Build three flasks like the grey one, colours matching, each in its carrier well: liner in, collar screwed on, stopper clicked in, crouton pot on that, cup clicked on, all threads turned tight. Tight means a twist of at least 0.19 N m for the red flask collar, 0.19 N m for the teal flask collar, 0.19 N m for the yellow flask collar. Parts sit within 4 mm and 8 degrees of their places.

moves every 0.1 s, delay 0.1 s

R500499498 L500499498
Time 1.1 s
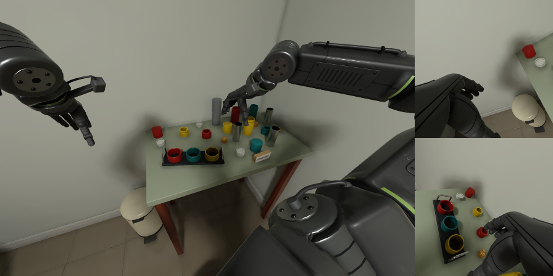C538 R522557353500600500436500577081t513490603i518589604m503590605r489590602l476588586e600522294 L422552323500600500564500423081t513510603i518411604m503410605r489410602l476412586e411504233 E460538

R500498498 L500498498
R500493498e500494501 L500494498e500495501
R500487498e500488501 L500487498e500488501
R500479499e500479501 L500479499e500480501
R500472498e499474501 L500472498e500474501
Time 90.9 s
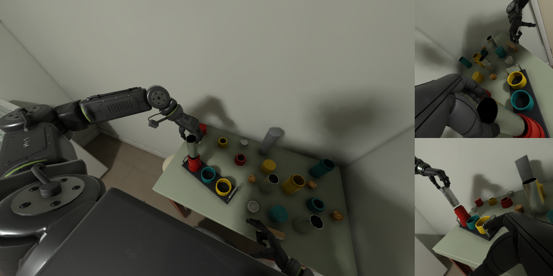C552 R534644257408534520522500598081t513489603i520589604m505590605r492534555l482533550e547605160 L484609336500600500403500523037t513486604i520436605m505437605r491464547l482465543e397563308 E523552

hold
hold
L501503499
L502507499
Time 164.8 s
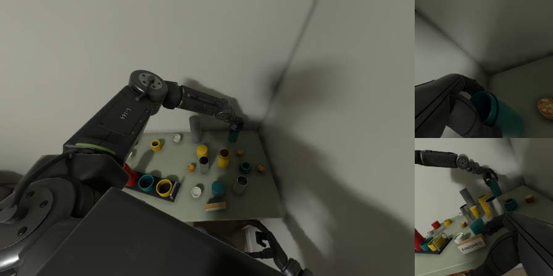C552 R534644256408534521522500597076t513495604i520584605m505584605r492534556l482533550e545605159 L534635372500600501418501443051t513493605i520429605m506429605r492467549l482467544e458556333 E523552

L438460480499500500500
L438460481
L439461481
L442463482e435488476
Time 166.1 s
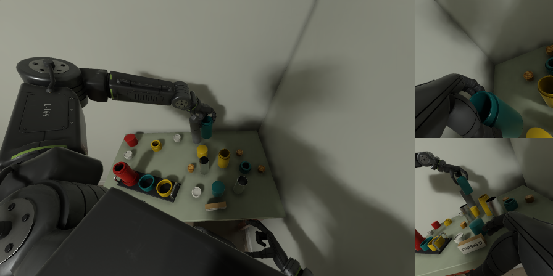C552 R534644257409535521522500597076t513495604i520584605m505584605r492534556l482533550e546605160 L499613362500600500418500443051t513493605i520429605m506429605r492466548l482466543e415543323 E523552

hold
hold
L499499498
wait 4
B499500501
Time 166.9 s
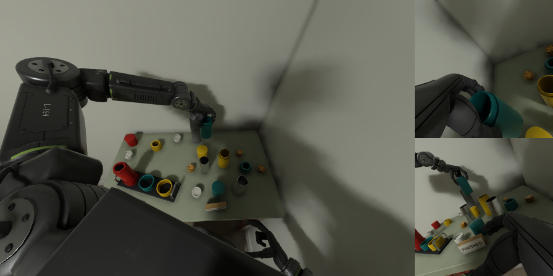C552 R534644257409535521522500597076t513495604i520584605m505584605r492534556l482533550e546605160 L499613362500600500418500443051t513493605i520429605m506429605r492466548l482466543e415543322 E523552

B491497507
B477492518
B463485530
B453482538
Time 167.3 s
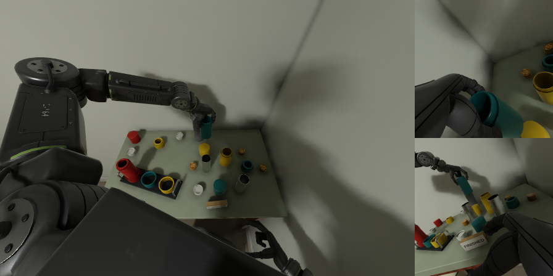C552 R534644255408535521522501597076t513495604i520584605m505584605r492534556l482533550e545604158 L498614361500600499418500443051t513493605i520429605m506429605r492466548l482466543e415543322 E523552

B451481540
B456483536
B469488526
B485494512
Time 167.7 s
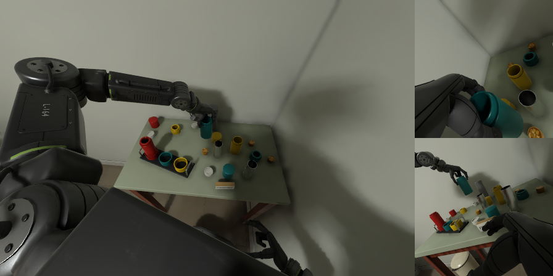C551 R534644258409535521522499597076t513495604i520584605m505584605r492534556l482533550e546605164 L499612363500600501418501443051t513493605i520429605m506429605r492466548l482466543e416543328 E523552

hold
hold
hold
hold
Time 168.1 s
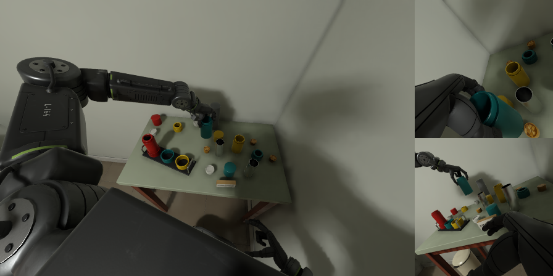C552 R534644256408534521522501597076t513495604i520584605m505584605r492534556l482533550e545605159 L499614362500600500418500443051t513493605i520429605m506429605r492466548l482466543e414543321 E523552

hold
hold
hold
hold
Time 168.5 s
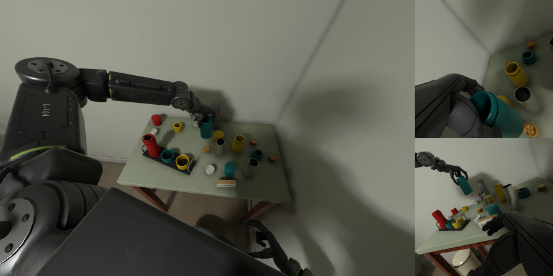C552 R534644257409535521522500597076t513495604i520584605m505584605r492534556l482533550e546605160 L499613362500600500418500443051t513493605i520429605m506429605r492466548l482466543e415543323 E523552

L501500501
hold
hold
hold
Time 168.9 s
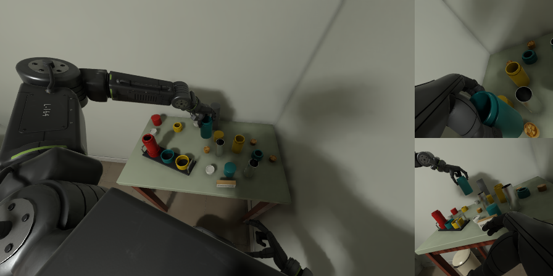C552 R534644257409535521522500597076t513495604i520584605m505584605r492534556l482533550e546605160 L499613362500600500418500443051t513493605i520429605m506429605r492466548l482466543e415543322 E523552

hold
L495496498500501500500
L487495495500502500500
L473499491500505500500
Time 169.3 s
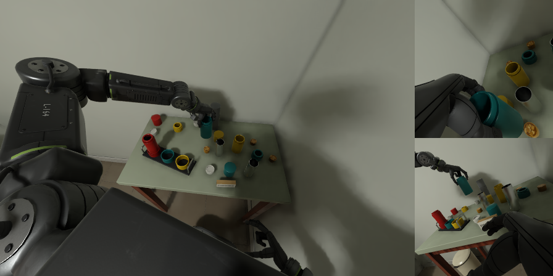C552 R534644257408534521522500597076t513495604i520584605m505584605r492534556l482533550e546605160 L498613362500600500417500444051t513493605i520429605m506429605r492466548l482466543e414543322 E523552

L459508487500507500500
L447516484500509500500
L440522483500510500500
L437524482500511500500
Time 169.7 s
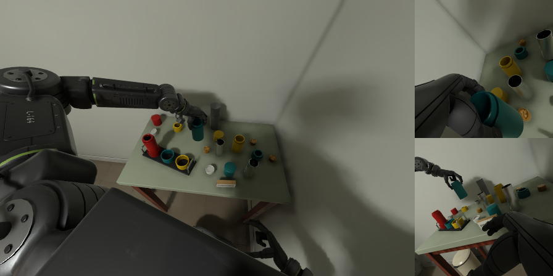C552 R534644257408534521522500597076t513495604i520584605m505584605r492534556l482533550e546605160 L486615359500600500414500450051t513493605i520429605m506429605r492466548l482466543e406545317 E523552

L436525481500511500500
L436525481500511500500
L436525481500511500500
L437526481500511501500
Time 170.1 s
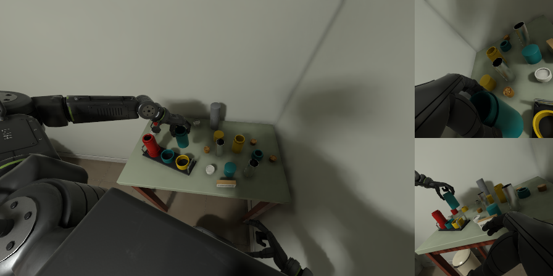C552 R534644257409535521522500597076t513495604i520584605m505584605r492534556l482533550e546605160 L469622354501600500409501458051t513493605i520429605m506429605r492466548l482466543e393551304 E523552

L442526483500511501500
L455526486500509501500
L469524490
L484517495
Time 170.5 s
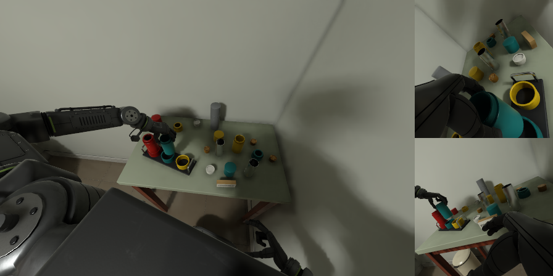C552 R534644257409535521522500597076t513495604i520584605m505584605r492534556l482533550e546605160 L450631349500600500405500470051t513493605i520429605m506429605r492466548l482466543e386554294 E523552

hold
L498503499
hold
hold
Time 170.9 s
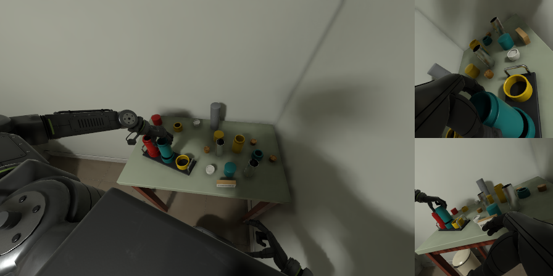C552 R534644257409535521522500597076t513495604i520584605m505584605r492534556l482533550e546605160 L447635348500600500404500471051t513493605i520429605m506429605r492466548l482466543e386555293 E523552

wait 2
Lt503475496i498514498m500511499r500499499l500499499
L502499499
L503499500
hold
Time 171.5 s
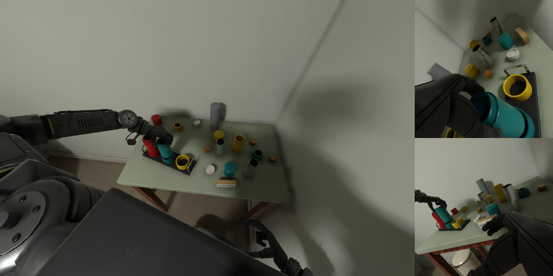C552 R534644257409535521522500597076t513495604i520584605m505584605r492534556l482533550e546605160 L447635348500600500404500471051t514493605i520429605m506429606r492465547l482465543e386555292 E523552

hold
hold
Lt501475496r499499500
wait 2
L500501497501500500500
L499503496503500500500
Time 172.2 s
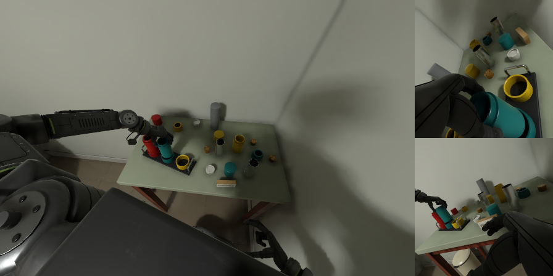C552 R534644257409535521522500597076t513495604i520584605m505584605r492534556l482533550e546605160 L447635349500600500404500471051t514493605i520429605m506429606r491464547l482465542e386555293 E523552

L499507496
L499512497t500476496
L500518498
L500524499501500501500
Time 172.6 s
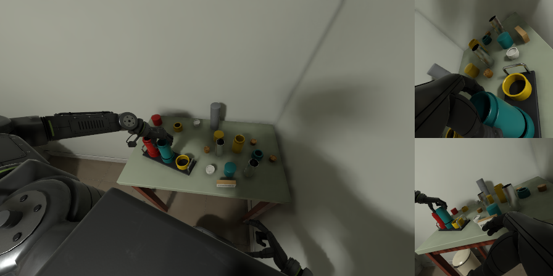C552 R534644257409535521522500597076t513495604i520584605m505584605r492534556l482533550e546605160 L447636348500600502404501471051t514493605i520429605m506429606r491464547l482465542e386555292 E523552

L501525499
L501522499t501481498i499510499m500508499
L501515499500501500500t500494500i500503500m500503500
Lt500501500i500499500m500499500
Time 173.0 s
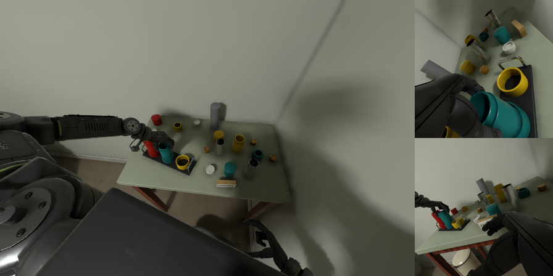C552 R534644257409535521522500597076t513495604i520584605m505584605r492534556l482533550e546605160 L447644348499600503404500471052t512493604i520430605m506429606r491464547l482465542e388556296 E523552

Lt500501500i500499500m500499500
Lt500501500i500498500m500498500
Lt500502500i500498500m500497500
Lt500505500i500495500m500495500r500501501l500500501
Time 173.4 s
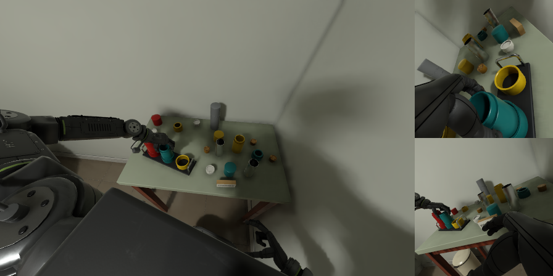C552 R534644257409535521522500597076t513495604i520584605m505584605r492534556l482533550e546605160 L447646348500600503404500472056t512496604i520428605m506427606r491464547l482465542e388556297 E523552

Lt500508500i500491500m500492499r500501504
Lt500506500r500501503l500501503
Li500496500r500501506l501502505
L501498499
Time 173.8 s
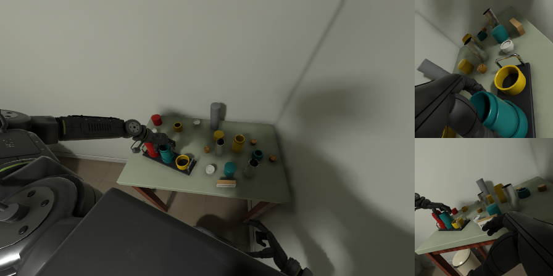C552 R534644257409535521522500597076t513495604i520584605m505584605r492534556l482533550e546605160 L447646348500600503404500472071t512503605i520419605m506420605r491465550l481465544e389556297 E523552

L501489499l500500503
L504477499501501500500t501497500i500503500m500503500r500500502l500500503
L513464497500503500500t501495500i500505500m500505500
L525456494500506500500i500505500m500505500
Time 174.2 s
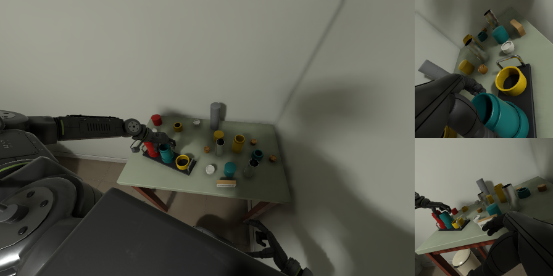C552 R534644257409535521522500597076t513495604i520584605m505584605r492534556l482533550e546605160 L447644348500600503404500472071t512503605i520419605m506419605r491466554l482467549e388556296 E523552

L542461490500509500500t500495500i500504500m500504500
L556471488500512500500t500494500i500503500m500503500l501500500
L567483486500515500500t500486500i500507500m500507499r500500498l501500498
L572491485499516500500t500499500i500501500m500501500r501500500l501500500
